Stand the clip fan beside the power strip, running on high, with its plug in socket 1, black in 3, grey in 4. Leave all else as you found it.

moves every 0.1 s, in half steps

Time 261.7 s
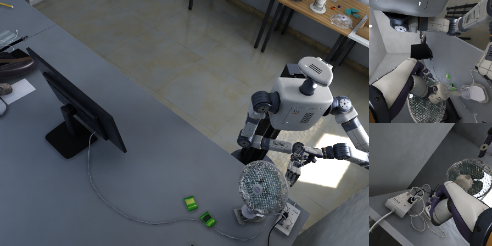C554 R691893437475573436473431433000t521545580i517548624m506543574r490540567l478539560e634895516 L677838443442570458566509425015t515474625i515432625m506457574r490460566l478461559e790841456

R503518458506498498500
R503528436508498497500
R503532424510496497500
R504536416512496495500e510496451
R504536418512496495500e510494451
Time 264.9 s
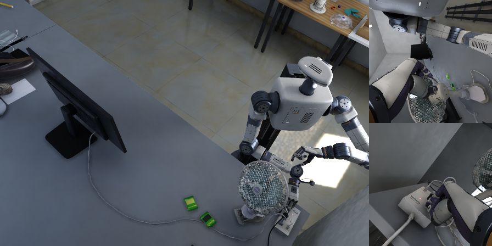C554 R691916410481581444473441424000t521545580i517549625m506543574r490540567l478539560e637893502 L677837443442570458566509425015t515474625i515432625m506457574r490460566l478461559e790841456

R500506500
R500496500i500497499
R502482502
R506460506
R509442517i500499500
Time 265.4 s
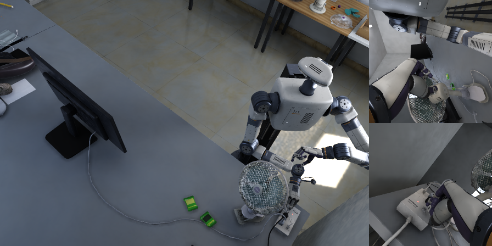C554 R691913410481581445473442423000t521545580i517547624m506543574r490540567l478539560e637893502 L677838443442570458566509425015t515474625i515432625m506457574r490460566l478461559e790841456

R508434533i500501500e501502508
R504434552e497504518
R497440570
R490448584
R488458579i500502501
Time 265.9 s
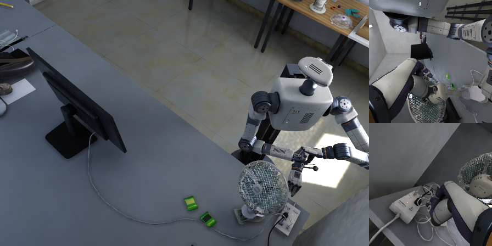C554 R691896426481581445473442423000t521544580i518546624m506543574r490540567l478539560e636894509 L677837443442570458566509425015t515474625i515432625m506457574r490460566l478461559e790841456

R490470561
R496482534
R497494512
hold
hold
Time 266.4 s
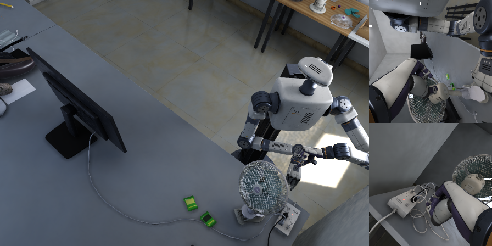C554 R690893432481581445473442423000t521544580i518548625m506543574r490540567l478539560e634895514 L677838443442570458566509425015t515474625i515432625m506457574r490460566l478461559e790841456

hold
hold
hold
hold
hold
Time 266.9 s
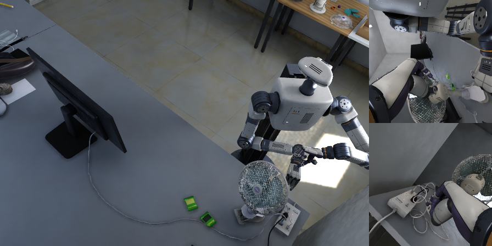C554 R690893432481581445473442423000t521544580i518548625m506543574r490540567l478539560e634895514 L677838443442570458566509425015t515474625i515432625m506457574r490460566l478461559e790841456

hold
hold
hold
hold
hold
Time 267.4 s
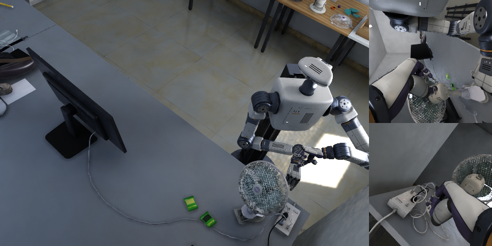C554 R690893432481581445473442423000t521544580i518548625m506543574r490540567l478539560e634895514 L677838443442570458566509425015t515474625i515432625m506457574r490460566l478461559e790841456

hold
hold
hold
hold
hold
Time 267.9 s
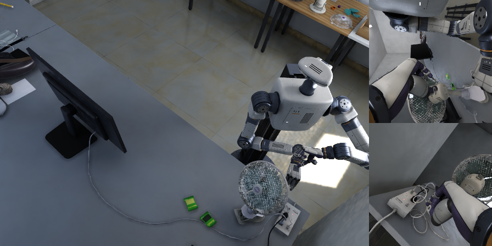C554 R690893432481581445473442423000t521544580i518548625m506543574r490540567l478539560e634895514 L677838443442570458566509425015t515474625i515432625m506457574r490460566l478461559e790841456

hold
hold
hold
hold
hold
